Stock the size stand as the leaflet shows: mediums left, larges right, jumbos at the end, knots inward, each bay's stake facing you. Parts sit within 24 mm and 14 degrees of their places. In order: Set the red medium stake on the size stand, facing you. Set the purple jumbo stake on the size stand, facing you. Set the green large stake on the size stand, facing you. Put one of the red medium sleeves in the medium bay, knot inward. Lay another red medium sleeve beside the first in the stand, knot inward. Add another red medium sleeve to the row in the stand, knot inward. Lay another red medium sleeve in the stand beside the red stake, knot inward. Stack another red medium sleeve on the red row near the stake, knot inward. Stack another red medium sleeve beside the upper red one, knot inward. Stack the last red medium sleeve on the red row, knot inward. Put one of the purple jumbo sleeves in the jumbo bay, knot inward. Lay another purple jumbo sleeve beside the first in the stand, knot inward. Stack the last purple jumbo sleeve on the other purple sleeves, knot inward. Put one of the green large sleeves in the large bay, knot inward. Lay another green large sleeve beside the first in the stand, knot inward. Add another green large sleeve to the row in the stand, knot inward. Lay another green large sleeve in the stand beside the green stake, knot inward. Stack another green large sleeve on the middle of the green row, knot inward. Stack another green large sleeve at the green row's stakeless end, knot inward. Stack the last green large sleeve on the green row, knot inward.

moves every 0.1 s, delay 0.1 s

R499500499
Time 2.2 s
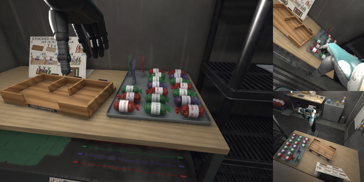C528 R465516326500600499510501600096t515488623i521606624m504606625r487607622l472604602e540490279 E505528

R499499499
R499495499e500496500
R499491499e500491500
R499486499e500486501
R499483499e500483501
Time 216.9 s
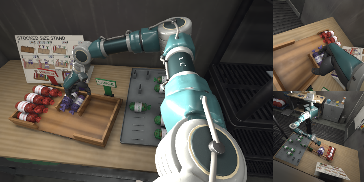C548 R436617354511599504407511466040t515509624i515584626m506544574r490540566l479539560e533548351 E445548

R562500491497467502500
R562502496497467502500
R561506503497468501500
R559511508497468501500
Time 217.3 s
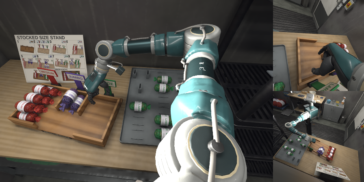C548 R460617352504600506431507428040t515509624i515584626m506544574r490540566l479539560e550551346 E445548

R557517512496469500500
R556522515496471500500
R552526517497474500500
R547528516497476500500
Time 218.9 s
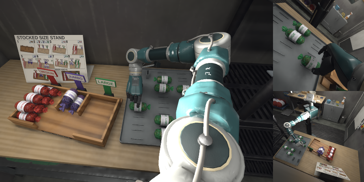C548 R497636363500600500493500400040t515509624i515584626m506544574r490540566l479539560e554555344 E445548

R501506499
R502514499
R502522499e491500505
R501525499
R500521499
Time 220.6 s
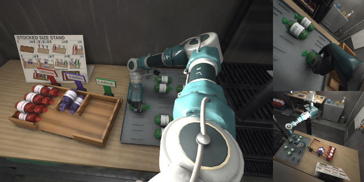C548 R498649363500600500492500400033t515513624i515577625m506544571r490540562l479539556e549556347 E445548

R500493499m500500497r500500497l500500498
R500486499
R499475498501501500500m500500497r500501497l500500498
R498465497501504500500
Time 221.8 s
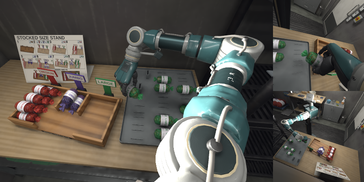C548 R485603355508599508428511431033t515513624i516578625m506545563r490542556l478542551e569553335 E445548

R474478483503544494500
R473488483503544495500
R473495483502544494500
R473498483501544494500
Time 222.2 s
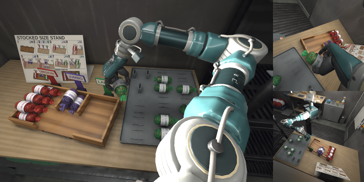C548 R475596349520598503403520484033t515514624i516578625m506545563r490543556l478542551e566552337 E445548

R474500484499544494500
R474502484499544495500
R475508484498544495500
R475514484497544495500
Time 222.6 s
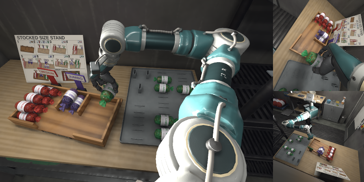C548 R465596342526596488414529542033t515514624i516578625m506545563r490543556l478542551e554550345 E445548

R476523484496544496500
R476529484496544496500
R477535484495544497500
R478537484495544498500
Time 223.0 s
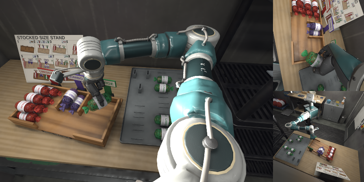C548 R455607335518593467455537581033t515514624i516578625m506545563r490543556l478542551e537553351 E445548

R480538485495542499500
R482536485495538500500e466492505
R485531488496531500500e472489503
R488523492497524501500e480497501
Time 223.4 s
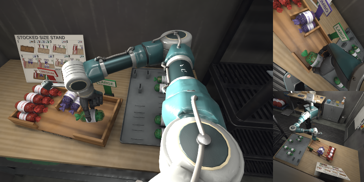C548 R446622329498589455504545589033t515514624i516578625m506545563r490543556l478542551e523552353 E445548

R494518493498515500500
R497511496499508501500
hold
hold
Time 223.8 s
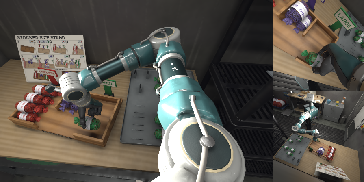C548 R443629328489588454521547586033t515514624i516578625m506545563r490543556l478542551e520555353 E445548

hold
hold
R501506499
R501513500500499499500
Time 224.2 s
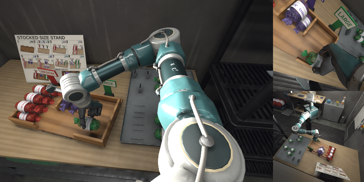C548 R443630328489588454521547586033t515514624i516578625m506545563r490543556l478542551e520555353 E445548

R502520500
R501522500
R501523499
R501522499
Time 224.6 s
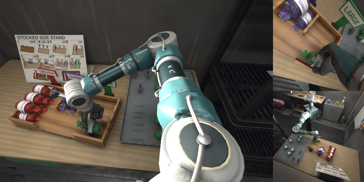C548 R443639328490588454521547586033t515514624i516578625m506545563r490543556l478542551e518559353 E445548

R501518498
R501513499t501513499i501486498
R500507499t500504500i500495500
R500503499t500499500i500501500
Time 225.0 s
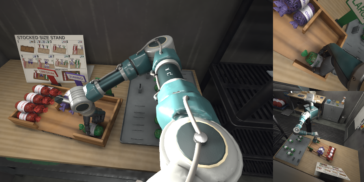C548 R443645328490588454521547586034t515513624i516578626m506545563r490543556l478542551e517562353 E445548

Rt500499500i500501500
Rt500499500i500502500
Rt500498500i500502500
Rt500497500i500502500
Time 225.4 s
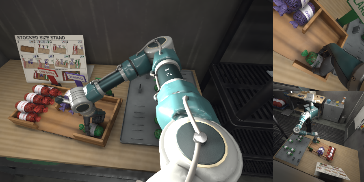C548 R443645328490588454521547586037t515511624i515581626m506545563r490543556l478542551e517562353 E445548

Rt500498500
Ri500502500m500499504r500500503l500498503
Rt500501500i500501500m500498507r500499504
Rm500498507r500498507l501498506
Rm500500506l501500504
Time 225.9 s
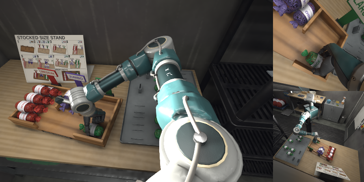C548 R443645328490588454521547586038t515510624i515583626m506543568r490542559l478540553e517562353 E445548

R501495501m500501504r500500503l501500502
R502489504500499500500m500501503r500500502l500500502e506492501
R505479509501497500500r500500502e511487501
R510471514501493500500t500499500i499502500r500500502l500500502
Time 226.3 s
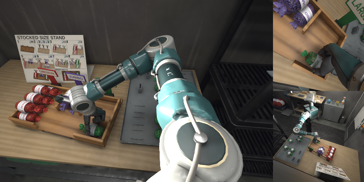C548 R444642330490588454520547586038t515510624i515583626m506544574r490541564l478540557e519559353 E445548

R518463520502487499500r500500502
R525458523503480499500i500501500
R533459524504473500500t500499500l501499501
R539465524504467500500
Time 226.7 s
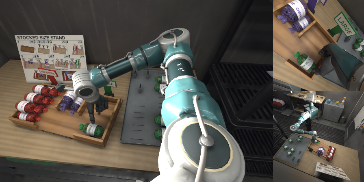C548 R452627338500590456501544590040t515509624i515585626m506544574r490541566l478540559e535553351 E445548

R544474523505462501500
R547482522505460502500
R551491521505458502500
R552496520505457503500
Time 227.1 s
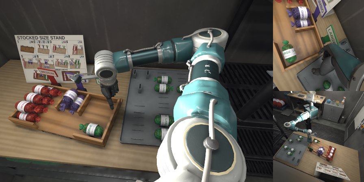C548 R471618349518593468454537581040t515509624i515584626m506544574r490541566l479539560e560552342 E445548

R552499517504457504500e557506458
R552500514503458505500e550509457
R552500511502459505500
R552500510502460505500
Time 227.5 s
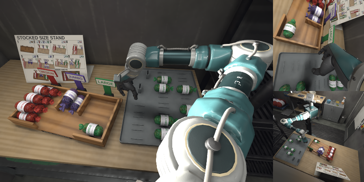C548 R492617357525596487414529543040t515509624i515584626m506544574r490541566l479539560e580555325 E445548

R552499508501460505500
R552500507500460506500e521510470
R553500505499459506500
R555500503498458506500
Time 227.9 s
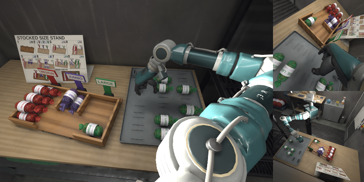C548 R513617361520598501402520492040t515509624i515584626m506544574r490541566l479539560e589558312 E445548

R557501501497457506500e506506489
R559505499497456505500e503504494
R560510497496456504500e500501500
R560516495495456503500e497498506
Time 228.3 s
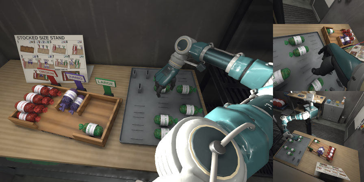C548 R536619361508599508422512438040t515509624i515584626m506544574r490541566l479539560e591560308 E445548

R557522494494458502500e496499507
R554526493494460501500e494491512
R547527493494465500500e493485514
R538524494495472500500e493486513
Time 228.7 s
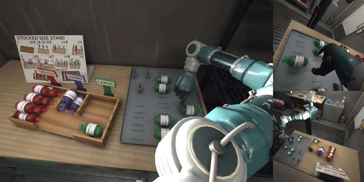C548 R558629359500600504467503406040t515509624i515584626m506544574r490541566l479539560e590557310 E445548

R525518496497481499500e494494511
R514512497499489499500e496500507
R506507498500494499500
hold
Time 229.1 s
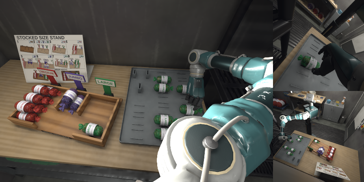C548 R568635357499600500490500400040t515509624i515584626m506544574r490541566l479539560e589555312 E445548

hold
R499500500
hold
hold
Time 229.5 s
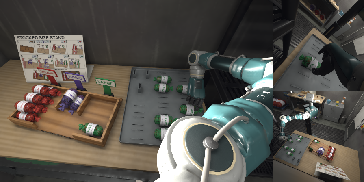C548 R568636357500600500492500400040t515509624i515584626m506544574r490541566l479539560e589555312 E445548

hold
hold
hold
R498499499
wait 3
R498507500
